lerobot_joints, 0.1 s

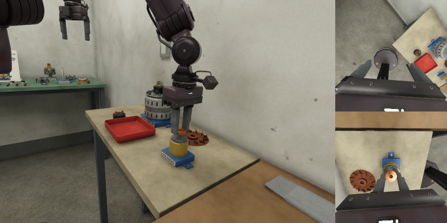R joints 13 133 -71 106 -30 29 34, 175 -634 99, 0 0 -100, -82 57 0, 32. L joints 158 -10 -133 87 -27 69 -158, 437 -80 352, 0 0 -100, 0 -100 0, 110. Torso joints 754. Base. Camera -276 -701 291, 93 22 -30, 25 -97 6
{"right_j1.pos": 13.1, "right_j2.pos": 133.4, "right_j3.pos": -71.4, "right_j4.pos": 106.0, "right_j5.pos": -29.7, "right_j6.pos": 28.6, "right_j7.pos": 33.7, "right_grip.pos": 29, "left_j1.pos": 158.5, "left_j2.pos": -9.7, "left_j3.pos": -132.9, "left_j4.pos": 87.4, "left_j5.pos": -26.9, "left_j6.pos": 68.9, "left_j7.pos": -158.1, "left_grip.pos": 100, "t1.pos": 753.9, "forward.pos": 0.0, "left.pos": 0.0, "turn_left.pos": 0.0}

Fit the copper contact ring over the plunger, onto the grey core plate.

{"right_j1.pos": 13.0, "right_j2.pos": 132.8, "right_j3.pos": -71.5, "right_j4.pos": 105.8, "right_j5.pos": -29.6, "right_j6.pos": 28.1, "right_j7.pos": 33.8, "right_grip.pos": 0, "left_j1.pos": 158.5, "left_j2.pos": -9.7, "left_j3.pos": -132.9, "left_j4.pos": 87.4, "left_j5.pos": -26.9, "left_j6.pos": 68.9, "left_j7.pos": -158.1, "left_grip.pos": 100, "t1.pos": 753.9, "forward.pos": 0.1, "left.pos": 0.0, "turn_left.pos": 0.0}
